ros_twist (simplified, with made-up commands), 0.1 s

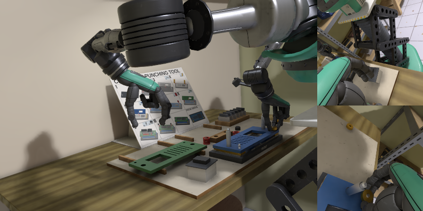R 274 -205 866, 0 0 -100, -19 -98 0, 20, tips 14 28 125, 24 63 125, 6 63 126, -10 40 66, -21 39 60. L 341 329 1002, -1 0 -100, 64 77 -1, 53, tips 15 -13 124, 24 -81 125, 6 -81 125, -10 -40 66, -21 -39 60. Base. Camera -220 815 1178, 72 -67 -18, -69 -72 -9

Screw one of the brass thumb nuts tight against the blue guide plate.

right_twist: {linear: {x: 0.000, y: 0.000, z: 0.000}, angular: {x: -0.01, y: 0.00, z: -0.69}}
right_gripper: {position: 0.001}
right_thumb: {thumb_x: 0.008, thumb_y: 0.060, thumb_z: -0.036}
right_index: {index_x: -0.003, index_y: -0.030, index_z: -0.013}
right_middle: {middle_x: -0.005, middle_y: -0.031, middle_z: -0.015}
right_ring: {ring_x: 0.000, ring_y: 0.000, ring_z: 0.000}
right_little: {little_x: 0.000, little_y: 0.000, little_z: 0.000}
left_twist: {linear: {x: 0.000, y: 0.000, z: 0.000}, angular: {x: 0.00, y: 0.00, z: 0.00}}
left_gripper: {position: 0.053}
left_thumb: {thumb_x: 0.000, thumb_y: 0.000, thumb_z: 0.000}
left_index: {index_x: 0.000, index_y: 0.000, index_z: 0.000}
left_middle: {middle_x: 0.000, middle_y: 0.000, middle_z: 0.000}
left_ring: {ring_x: 0.000, ring_y: 0.000, ring_z: 0.000}
left_little: {little_x: 0.000, little_y: 0.000, little_z: 0.000}
cmd_vel: {linear: {x: 0.000, y: 0.000}, angular: {z: 0.00}}
